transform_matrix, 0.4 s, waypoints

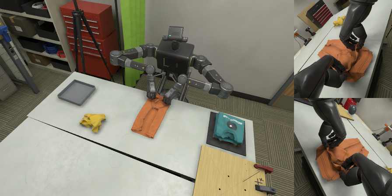R 447 -42 29, -2 0 -100, 88 48 -2, 0, tips 17 45 121, 20 61 126, 4 58 125, -13 54 122, -28 56 109. L 449 79 29, -1 0 -100, -85 52 1, 0, tips 17 -45 121, 20 -59 126, 4 -55 124, -12 -52 121, -28 -54 109. Base. Camera 1349 261 1026, -63 -25 -73, -39 92 2
right matrix: -0.482 0.876 -0.018 0.447 0.876 0.482 0.001 -0.042 0.009 -0.015 -1.000 0.029; gripper: 0.000; thumb: 0.017 0.045 0.121; index: 0.020 0.061 0.126; middle: 0.004 0.058 0.125; ring: -0.013 0.054 0.122; little: -0.028 0.056 0.109
left matrix: -0.522 -0.853 -0.012 0.449 -0.853 0.522 0.000 0.079 0.007 0.010 -1.000 0.029; gripper: 0.000; thumb: 0.017 -0.045 0.121; index: 0.020 -0.059 0.126; middle: 0.004 -0.055 0.124; ring: -0.012 -0.052 0.121; little: -0.028 -0.054 0.109
base: 0.000 0.000 0.000

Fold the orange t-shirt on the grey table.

right matrix: -0.479 0.877 -0.041 0.459 0.877 0.480 0.003 -0.043 0.022 -0.035 -0.999 0.057; thumb: 0.018 0.064 0.112; index: 0.020 0.044 0.119; middle: 0.005 0.050 0.121; little: -0.028 0.055 0.109
left matrix: -0.522 -0.852 -0.037 0.460 -0.853 0.522 0.004 0.079 0.016 0.034 -0.999 0.057; thumb: 0.019 -0.065 0.111; index: 0.020 -0.042 0.119; middle: 0.004 -0.048 0.121; ring: -0.013 -0.052 0.121
